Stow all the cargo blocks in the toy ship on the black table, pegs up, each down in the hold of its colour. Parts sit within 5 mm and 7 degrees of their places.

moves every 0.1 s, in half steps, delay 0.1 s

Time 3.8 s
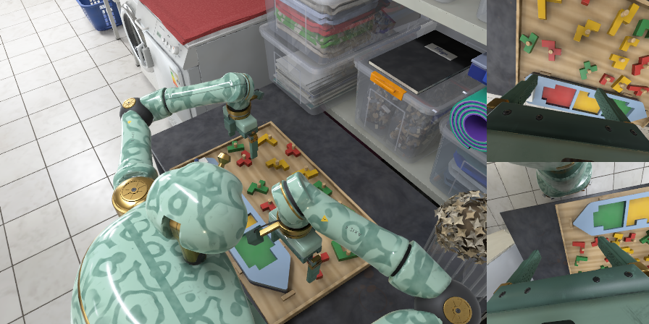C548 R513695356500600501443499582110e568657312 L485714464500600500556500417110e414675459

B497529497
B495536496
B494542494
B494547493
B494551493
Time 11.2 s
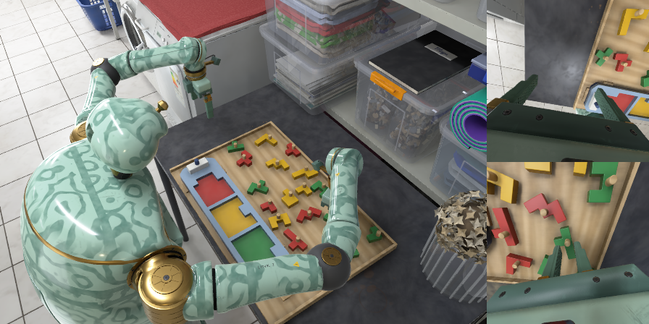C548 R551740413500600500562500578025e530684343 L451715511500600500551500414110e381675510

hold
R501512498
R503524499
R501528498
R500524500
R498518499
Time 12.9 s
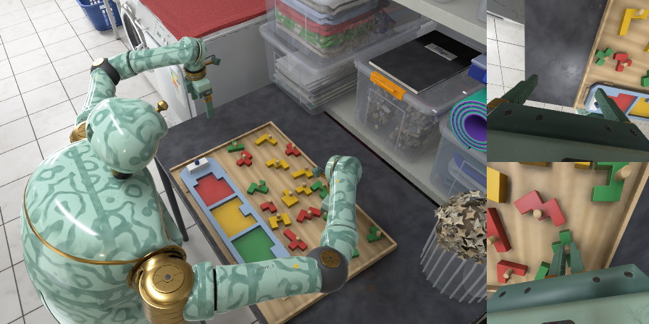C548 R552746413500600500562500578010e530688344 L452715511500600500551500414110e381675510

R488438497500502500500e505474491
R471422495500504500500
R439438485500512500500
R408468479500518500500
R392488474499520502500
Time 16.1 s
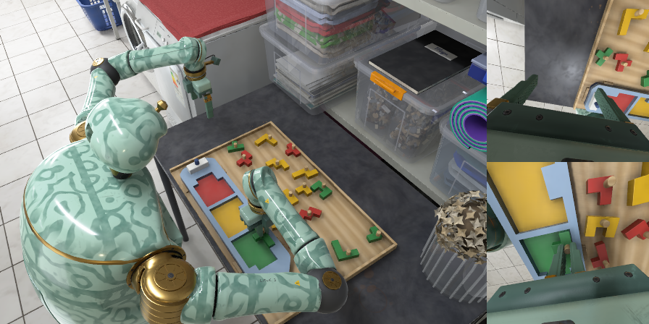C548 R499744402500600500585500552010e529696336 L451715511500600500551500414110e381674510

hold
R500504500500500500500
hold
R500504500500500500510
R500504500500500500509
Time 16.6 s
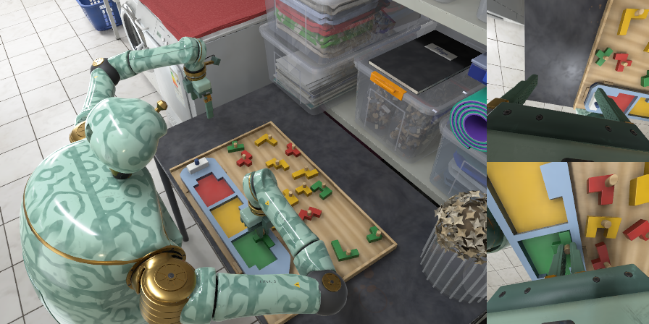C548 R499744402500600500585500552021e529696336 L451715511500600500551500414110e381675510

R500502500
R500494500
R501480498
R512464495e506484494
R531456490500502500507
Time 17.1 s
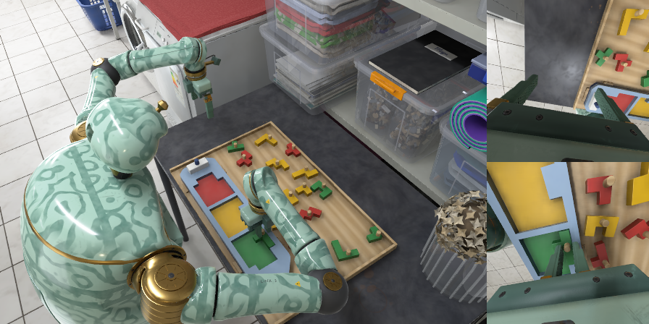C548 R500740401500600500585500552019e530694335 L451715511500600500551500414110e381675510

R564468482500512500500
R591486472500520500500
R604496468500524500500
R606500469500526500500
R606500469499526497500
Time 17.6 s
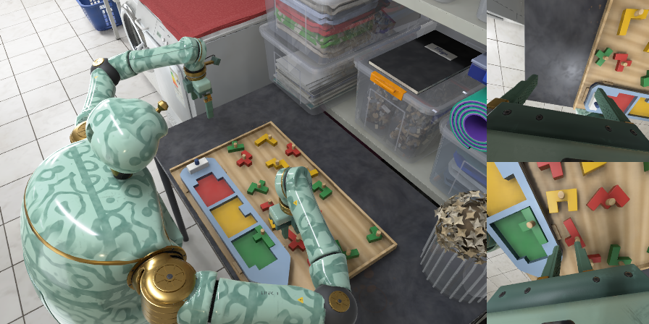C548 R524736394499600501593501536026e531689322 L452715511500600500551500414110e381675510

R609500468499526497500
R609502468501524498500
R603508470501524498500
R587518474499522497500
R564526482498518499500e496516502
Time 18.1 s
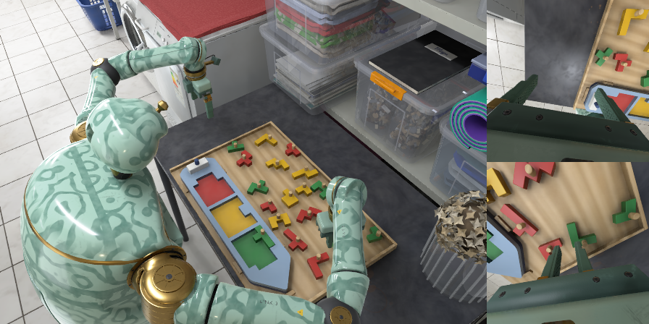C548 R552738386499600501599500514026e530688316 L452715511500600500551500414110e381675510

R536528491500512500500
R514524496501506498500
R503514499499502497500
hold
hold
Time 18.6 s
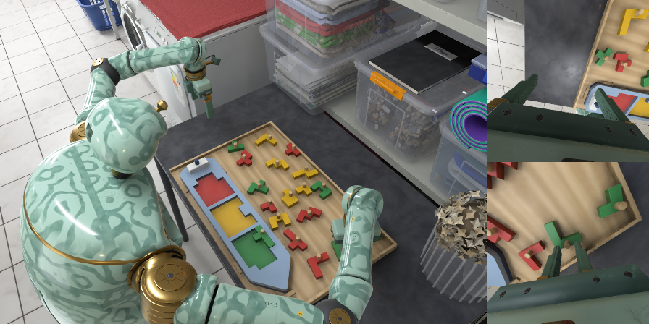C548 R557743384500600500600500508026e530691317 L452715511500600500551500414110e381674510

hold
hold
R500510500
R502522501
R502522501
R500514500500500500474
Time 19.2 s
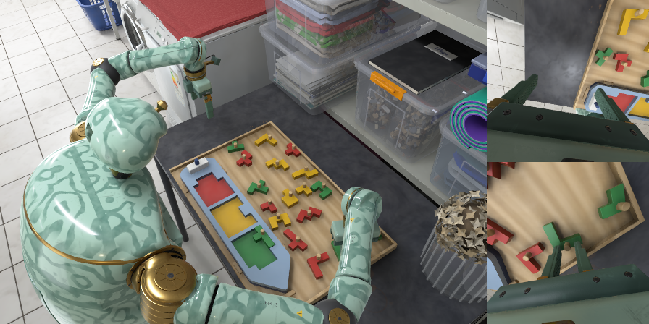C548 R557746385500600500600500508026e529693317 L452715511500600500551500414110e381674510

R498508499
hold
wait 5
R498502499
R498492499
R498478499
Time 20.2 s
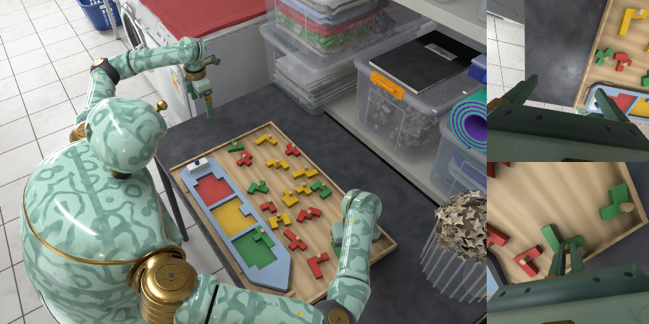C548 R557747385500600500600500508011e529693317 L451715511500600500551500414110e381675510

R498454499
R489436498500504500500
R457440498500520500500
R420454498500536500500
R398474496500546500500
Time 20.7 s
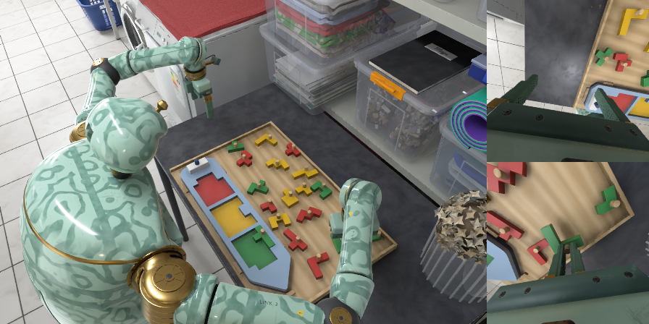C548 R551734384501600501600499497011e530687314 L452715511500600500551500414110e381674510

R389490496499554502500
R385498495501558503500
R385498495501558503500
R385500495499558502500e499522513
R384500497499558502500e502514524
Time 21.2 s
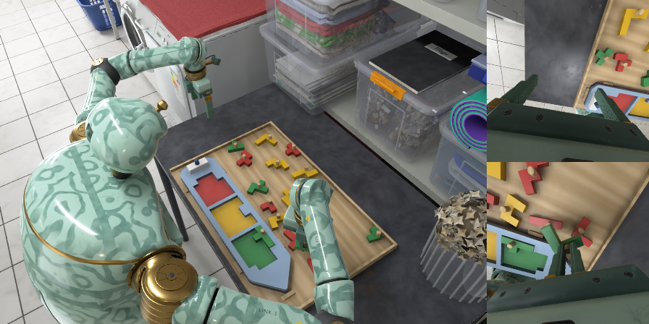C548 R521732384501600501586500449011e529693313 L451715511500600500551500414110e381675510

R384500497499558502500e503512534
R389502496499556502500e504508541
R403506497501550503500e504506544
R420510498501540503500e502506540
R448512498499528502500e499512530
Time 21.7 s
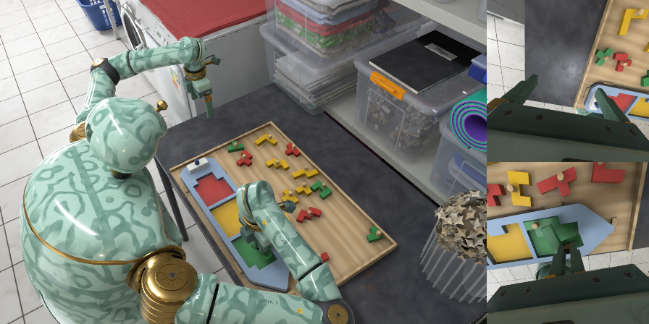C548 R493733383501600501550500414011e530695324 L451715511500600500551500414110e381675510

R470512499499518502500e497514517
R487508499
hold
R500500500
hold
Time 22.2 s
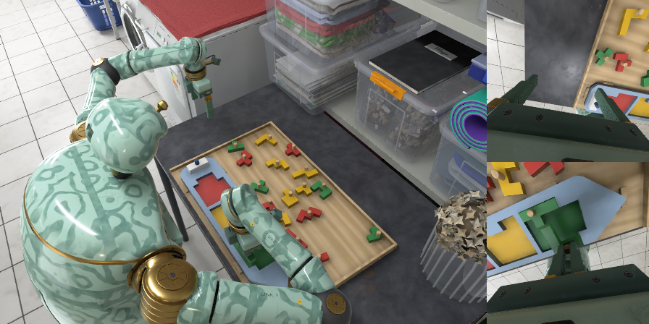C548 R487735383500600500540500408011e529697326 L451715511500600500551500414110e381675510

hold
hold
R496498500500506500500
R493502500500510500500e501498505
R495514501500508500500e502496501
R497524501
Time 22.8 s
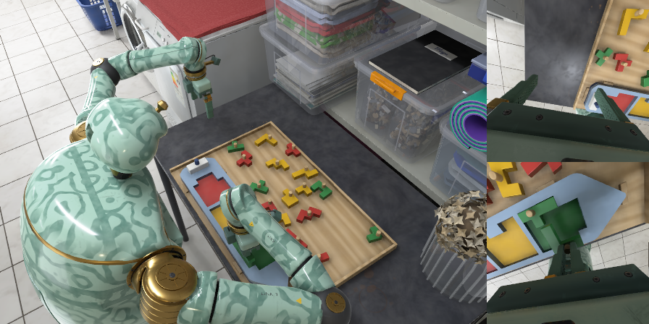C548 R486737383500600500536500407011e529697327 L451715511500600500551500414110e381675510

R500528500
R499528497
R498524499
R498518499
R500508500
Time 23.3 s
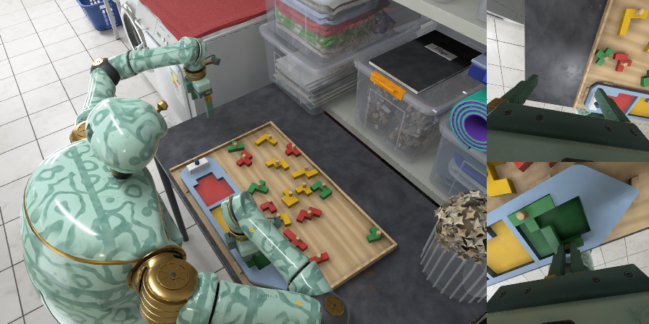C548 R486744383500600500535500406011e528700325 L451715511500600500551500414110e381675510

hold
hold
R498500499500500500510
R498500499500500500509
hold
R500500500
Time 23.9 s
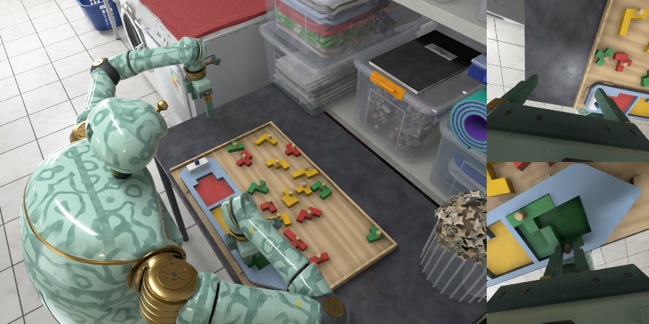C548 R486744383500600500535500406020e528700325 L451715511500600500551500414110e381675510

R500494500
R500484500
R506470506
R518458517500498500500
R537462535500492500506
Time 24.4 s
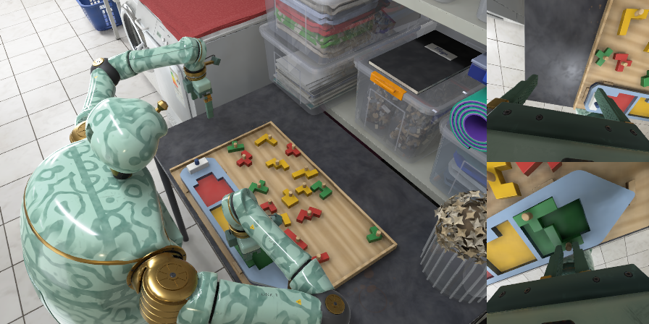C548 R488738385500600500536500407020e529696326 L451715511500600500551500414110e381675510

R560480560500482500500
R575494574500474500500
R579498578501470498500
R581498579501470498500
R581498579501470498500
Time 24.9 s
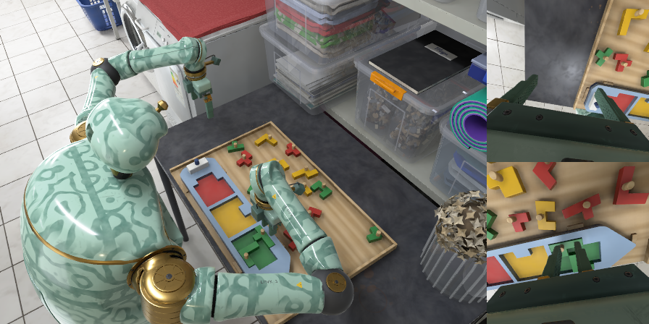C548 R508735404499600500557500418026e531688336 L451715511500600500551500414110e381675510

R581500579503468499500
R580500577503468499500
R580500577501470498500
R581498579502470497500
R581500579502470497500
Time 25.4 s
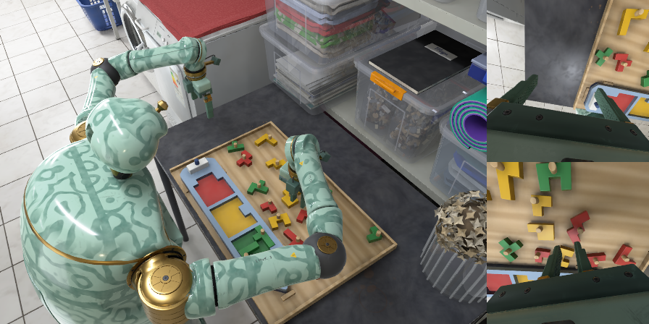C548 R530735426499600499578500438026e528682353 L452715511500600500551500414110e381675510

R583504580504468498500
R573512573504470498500
R557524556501476498500
R540530539502482497500
R522530522502486497500
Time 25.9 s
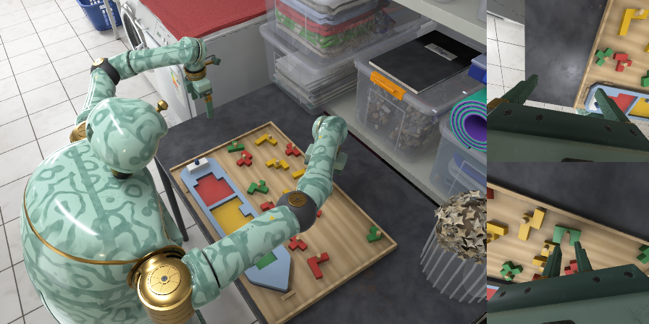C548 R547740443499600500591501459026e514681378 L451715511500600500551500414110e381675510

R509522508
hold
hold
hold
R500514500500498500500
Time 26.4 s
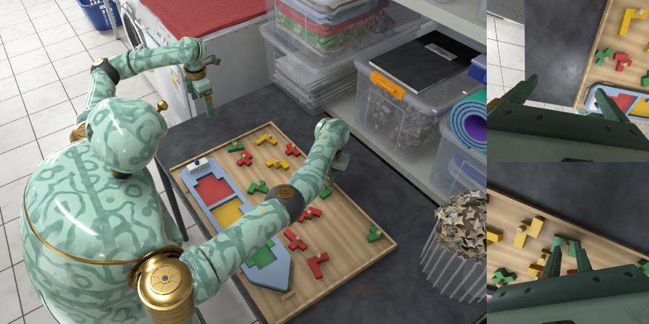C548 R548743444500600501592501461026e512682381 L452715511500600500551500414110e381675510

R499526502
R499524502
R498514499501500498474
R498506499
hold
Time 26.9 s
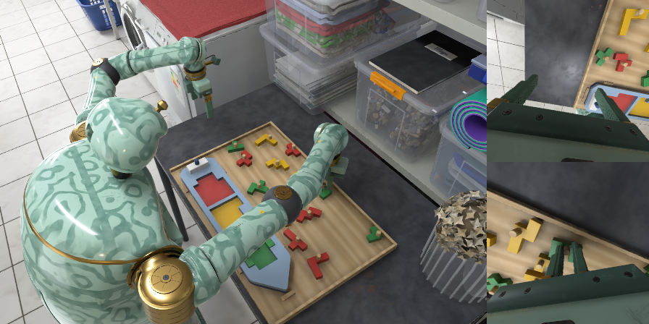C548 R548747444500600501593500462011e510685382 L451715511500600500551500414110e381675510

hold
hold
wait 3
R498500499
R498486499
R498466499
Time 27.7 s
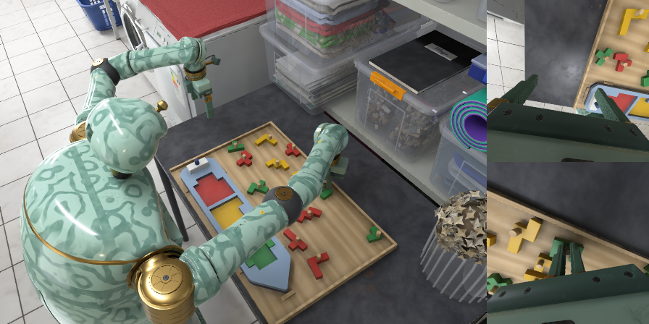C548 R548746444500600501593500462011e511684382 L452715511500600500551500414110e381675510

R493436489500504500500
R481422473499514502500
R465442452499530502500e559482419
R450470434499544502500
R442488420499556502500
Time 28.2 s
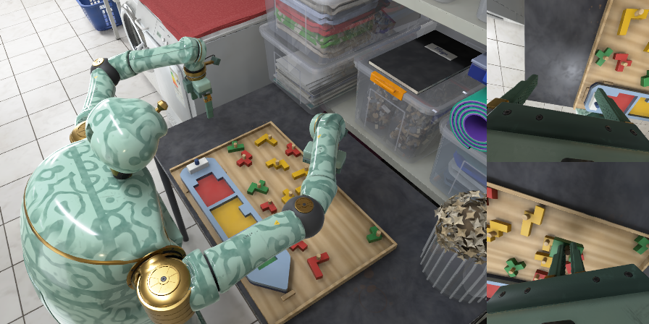C548 R542732435501600501583500444011e524679364 L451715511500600500551500414110e381675510

R436494412499564502500
R430498409498568503500
R430500406498570503500
R430502406498570503500
R430500406499570502500
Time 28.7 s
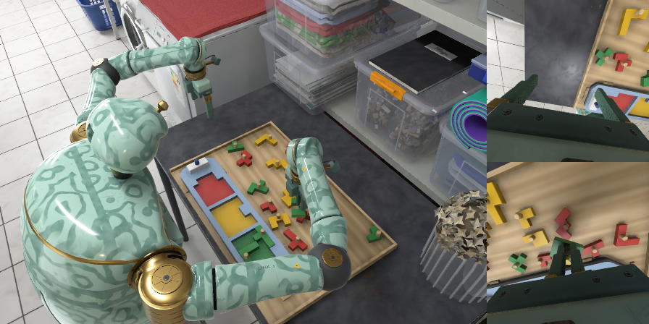C548 R524732411501600501534501406011e531685338 L452715511500600500551500414110e381675510

R430500406499570502500
R430500406498570503500e494538431
R432502410496568502500
R434506411497568501500
R445510427499556502500e490516446
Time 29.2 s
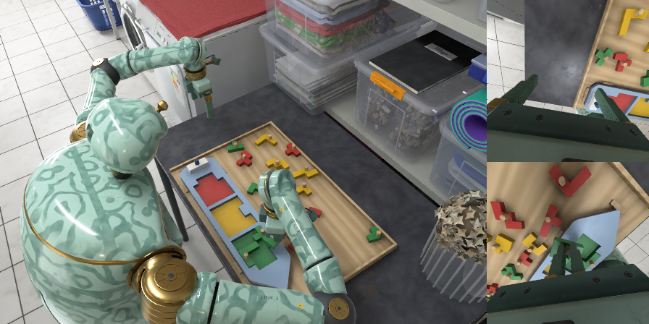C548 R505732386501600501470501405011e529694319 L451715511500600500551500414110e381675510

R465516452499538502500e492510463
R480514475499524502500
R492506491499510502500
hold
hold
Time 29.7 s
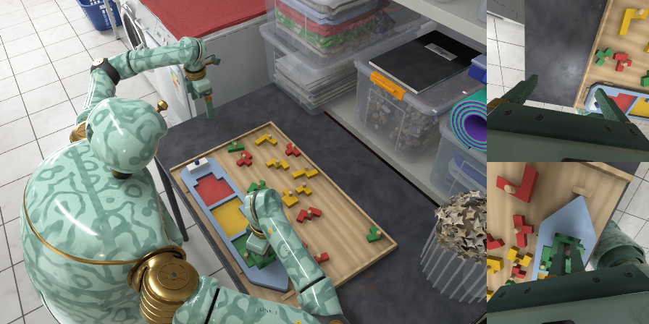C548 R500735379500600501452501412011e528696314 L451715511500600500551500414110e381675510

R498500499
hold
hold
hold
R500510500500498500500
R500522500
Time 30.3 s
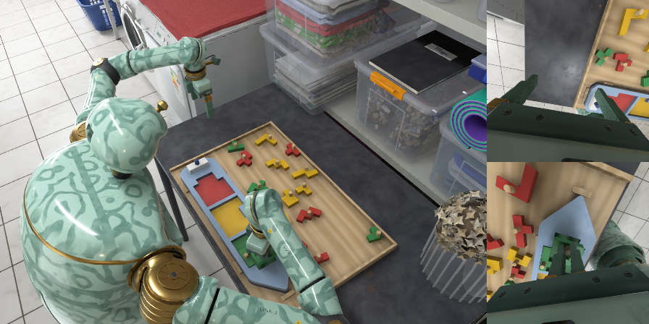C548 R500736380500600501453501412011e528697314 L451715511500600500551500414110e381675510

R500528500500498500500
R500528500
R500524500
R498518499
hold
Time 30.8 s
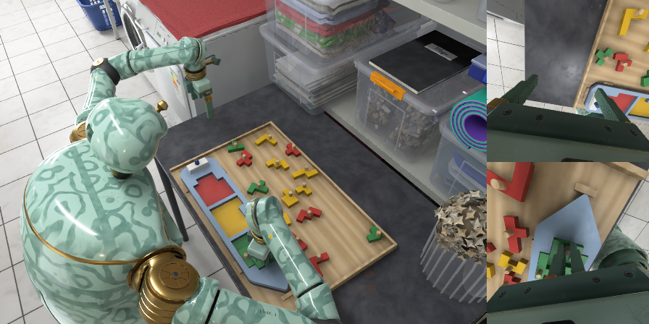C548 R501743380500600501453501411011e526700313 L452715511500600500551500414110e381675510

hold
hold
R498500499500500500510
R498500499500500500509
hold
hold
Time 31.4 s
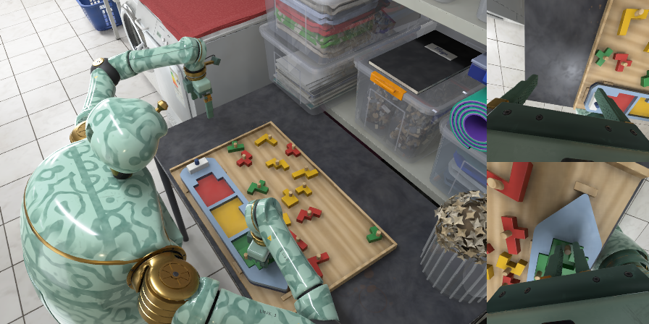C548 R500744380500600501453501412020e526700312 L451715511500600500551500414110e381675510

R500492500
R501482498
R503470506
R510458522
R523462548500506500506
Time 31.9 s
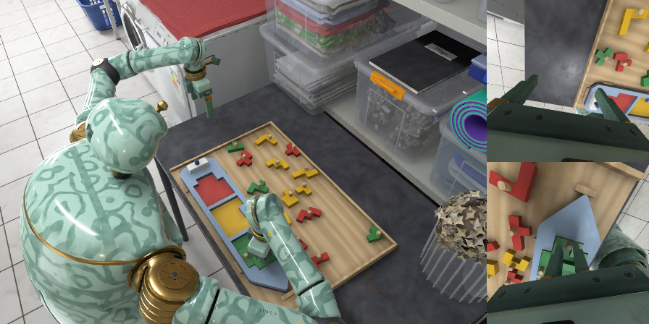C548 R502737382500600501453501412020e528697315 L451715511500600500551500414110e381675510

R538478578500512500500
R547494594500516500500e511478580
R550498601500518500500
R550498601501518498500
R548498600501518498500
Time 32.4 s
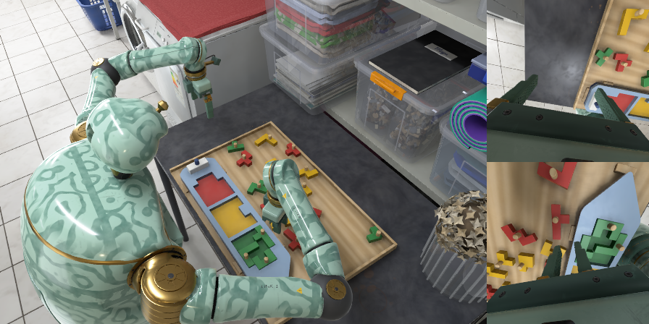C548 R514735406499600500441499419026e530692336 L452715511500600500551500414110e381675510

R549500603501518498500
R550500601501518498500e482476587
R550502601502518497500e477474588
R552504602504520498500
R546516592504518498500
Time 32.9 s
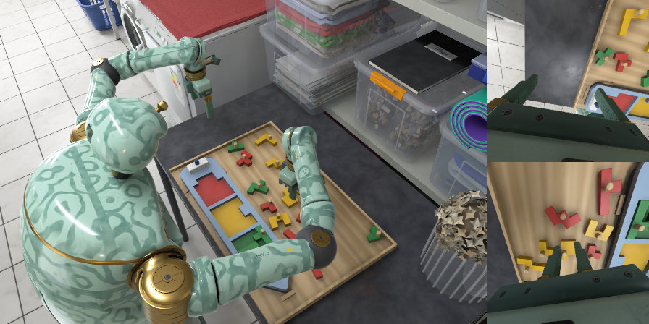C548 R528735434499600499428499431026e524687362 L451715511500600500551500414110e381675510

R537528572502514497500
R524534546502512497500
R512532523
R505522507501504498500
R502510501501502498500
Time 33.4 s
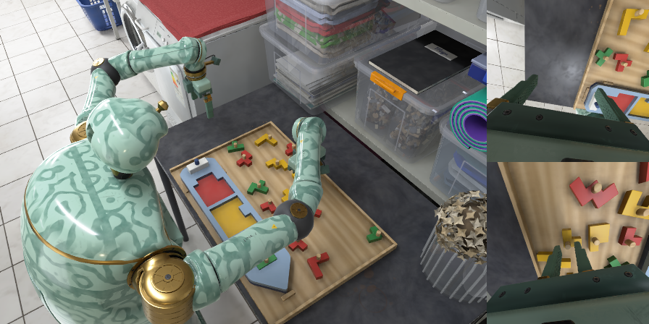C548 R533743445499600500422499438026e516689375 L452715511500600500551500414110e381675510

hold
hold
R495512501
R492522502
R495522501
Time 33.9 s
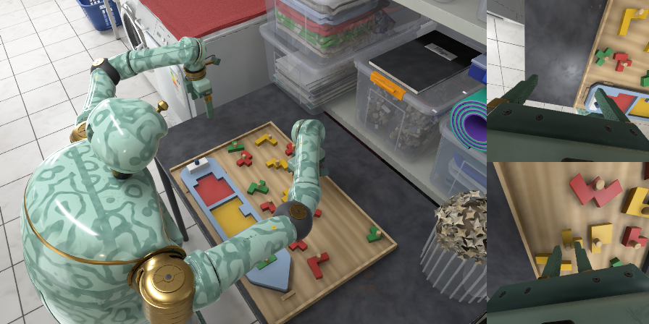C548 R533746446500600500422500438026e515691375 L451715511500600500551500414110e381675510

R497514501500502500474
R500506500
hold
hold
hold
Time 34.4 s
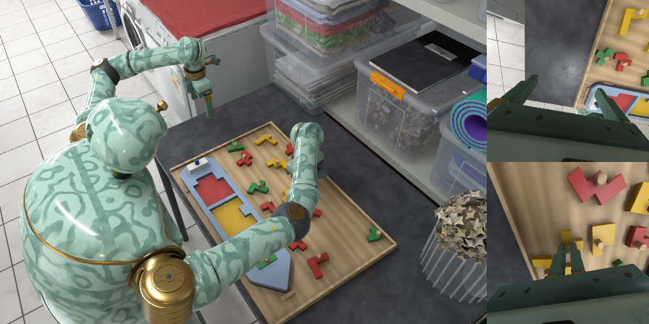C548 R532747446500600500421500439011e515692375 L451715511500600500551500414110e381675510

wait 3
R501500498
R501486498
R499466497500498500500
R487438495500492500500
R469422489500482500500
R438440475500460500500
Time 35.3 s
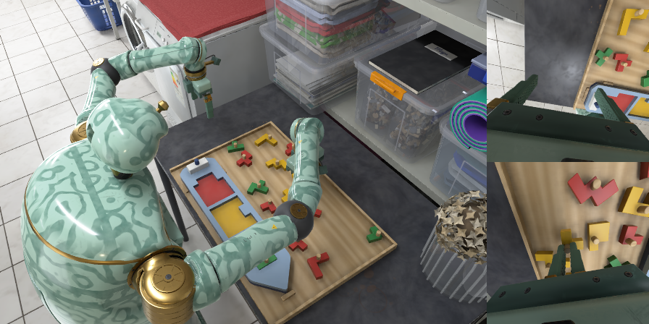C548 R531738445500600500424500435011e518685373 L452715511500600500551500414110e381675510

R408468463500438500500
R396488460499428502500
R392496458498424503500
R392500458496424502500
R392500458499424502500
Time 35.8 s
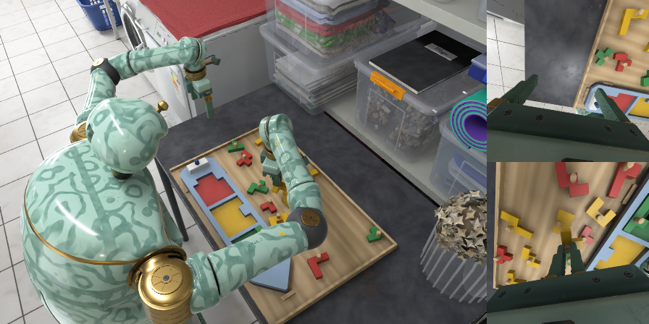C548 R505731436501600501474501403011e523683365 L451715511500600500551500414110e381675510

R390500459499424502500
R391500460499424502500
R396502460499426502500
R402506462499430502500
R428514472499446502500
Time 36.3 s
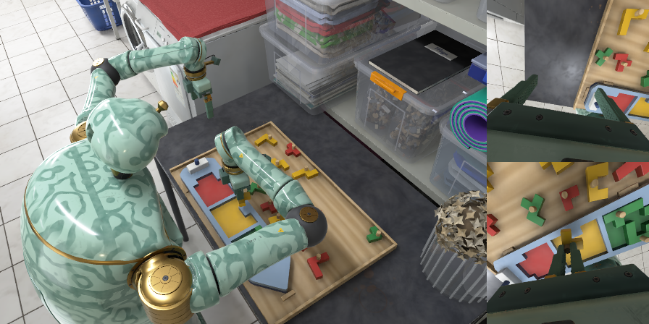C548 R477732425500600501543501410011e521682369 L451715511500600500551500414110e381675510

R458516485499466502500
R481510493499484502500
R493504496
hold
hold
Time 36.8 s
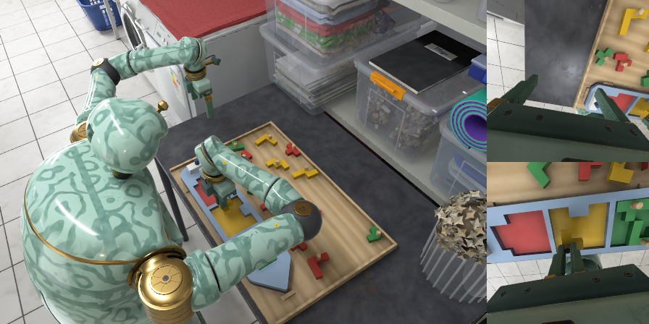C548 R469735422500600500562500421011e520683371 L451715511500600500551500414110e381675510

hold
R494498499
R490502497501498498500
R492516498
R497528498
R498532499
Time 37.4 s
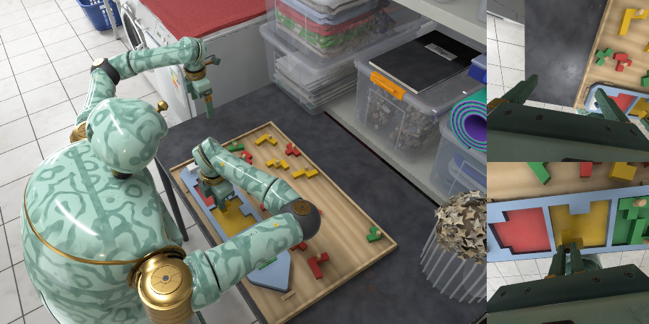C548 R467737422500600500563500422011e519685371 L451715511500600500551500414110e381675510

R500528500
R500522500
R498518499
R498510499
hold
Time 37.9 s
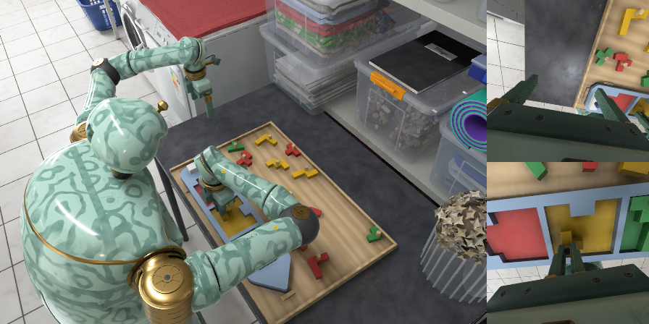C548 R468744422500600501562500422011e519688371 L451715511500600500551500414110e381675510

hold
R498502499499500502510
R498502499500500500509
R499502497500500500500
hold
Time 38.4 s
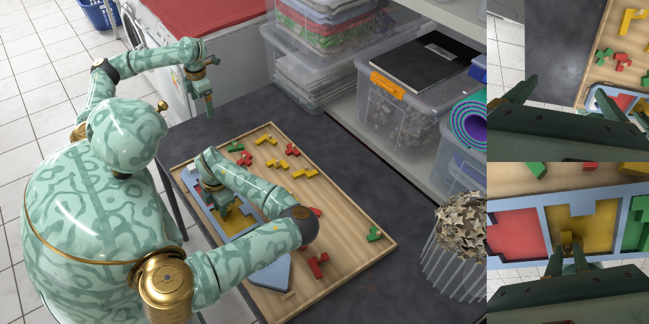C548 R467744422500600501562500422020e519688371 L451715511500600500551500414110e381675510

hold
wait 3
R498494499
R500480500
R515466497500494500506
R543458493500484500500
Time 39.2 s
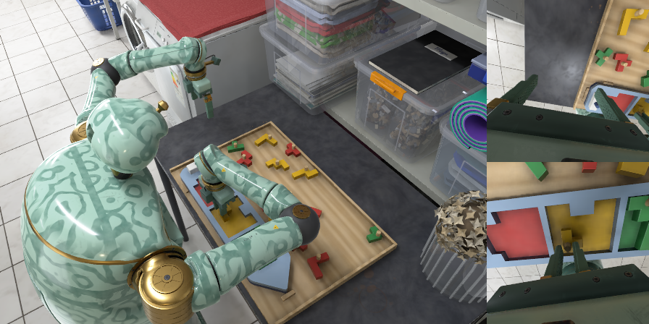C548 R469740422500600501564500423022e520686370 L451715511500600500551500414110e381675510

R573466489500472500500
R597482489500456500500
R608496486500448500500
R610500485500446500500e526480436
R606510485500444500500
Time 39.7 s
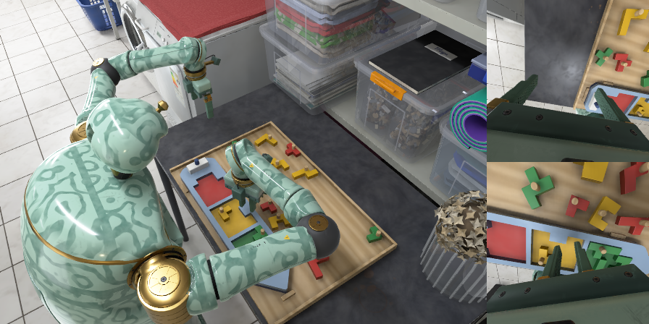C548 R495736419500600501589501455026e528677354 L451715511500600500551500414110e381675510

R598522487500446500500
R575530490501456498500
R538532494501472498500
R513524498501484498500
hold
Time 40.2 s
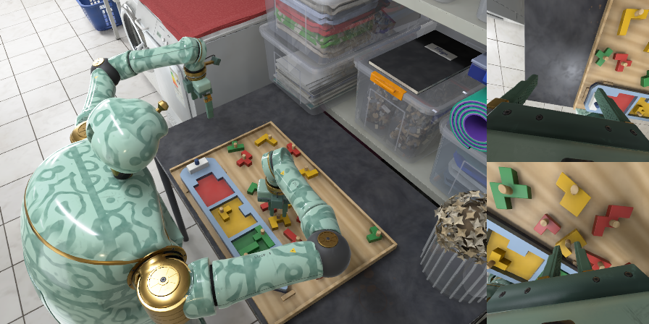C548 R511743417500600501599500488026e530678347 L451715511500600500551500414110e381675510

R500500500
R498498499500500500500
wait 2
R498512499
R498522499
R498522499
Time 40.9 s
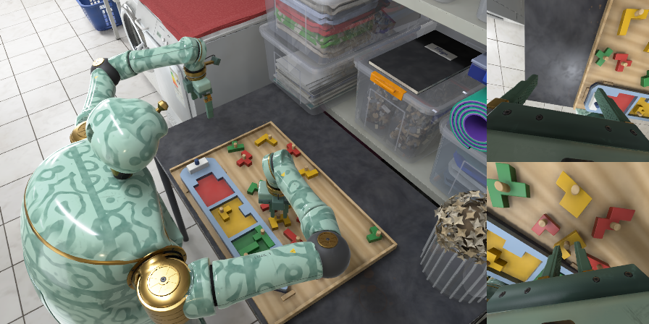C548 R511745417500600501599500488026e530679347 L451715511500600500551500414110e381675510

R498514499500500500474
R500506500
hold
R498502499
hold
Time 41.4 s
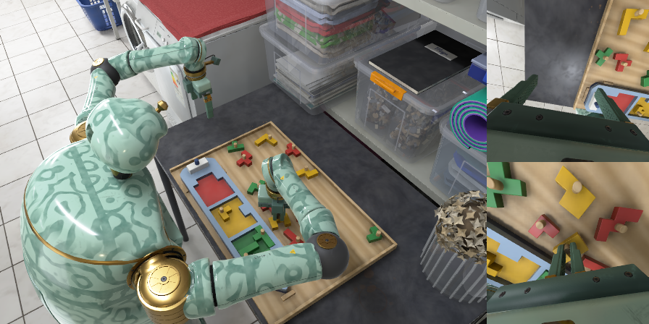C548 R511747417500600501599500488011e530680347 L452715511500600500551500414110e381675510

R500498500
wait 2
R498484499
R498464499500498500500
R490440497500488500500
R479428492500472500500
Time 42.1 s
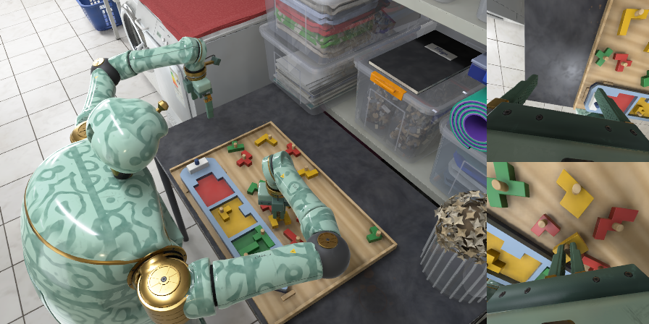C548 R510742416500600501600500490011e530676347 L452715511500600500551500414110e381675510

R460444489500446500500
R445470484500424500500
R436486483500414500500
R434494482499414502500
R432498481499414502500
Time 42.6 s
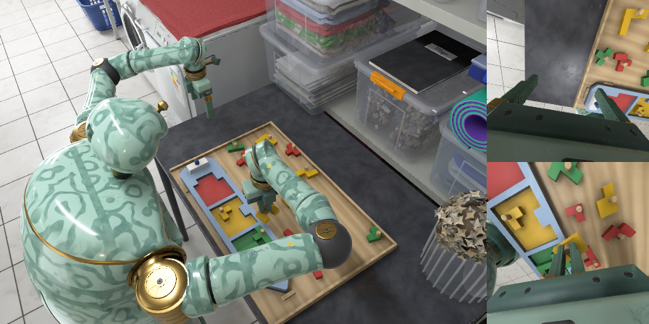C548 R497731413500600501586499550011e529667348 L451715511500600500551500414110e381675510

R434500482500416500500
R434500482500414500500
R434502482500414500500
R438504483500418500500
R445508484499424502500
